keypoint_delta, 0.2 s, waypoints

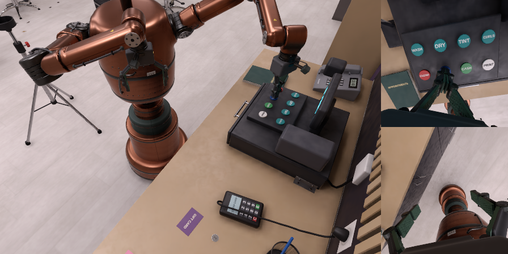R -191 633 756, 0 100 0, -98 0 -20, 138. L 355 710 790, 0 100 0, -86 0 -52, 0. Camera 850, -2 76 65, 100 2 0

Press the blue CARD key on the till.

R500500500500500500500500500 L500507501499501501499501501
